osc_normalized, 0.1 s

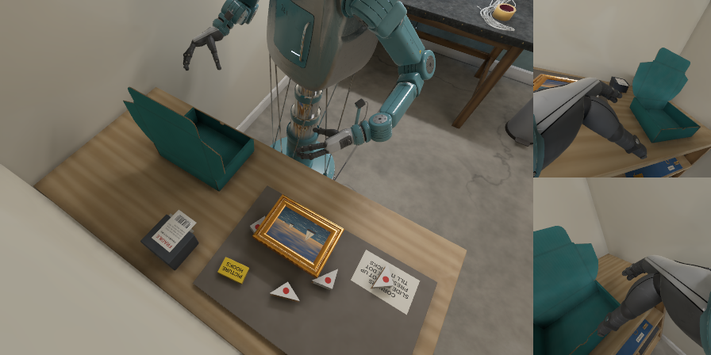R 426 -108 232, 47 63 -62, 79 -61 -2, 96, tips 15 -12 123, 21 106 124, 4 106 125. L 285 331 166, 42 -79 -44, -90 -42 -12, 96, tips 15 12 123, 21 -106 124, 4 -106 125. Base. Camera 726 764 922, -28 -44 -85, -83 56 -1

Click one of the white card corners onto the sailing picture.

[0.000, 0.000, -0.001, 0.000, 0.001, 0.000, -1.00, 0.000, 0.000, 0.000, 0.000, 0.000, 0.000, 0.000, 0.000, 0.000, 0.000, 0.000, 0.000, -0.001, 0.000, 0.000, -1.00, 0.000, 0.000, 0.000, 0.000, 0.000, 0.000, 0.000, 0.000, 0.000, 0.000, 0.000, 0.000]
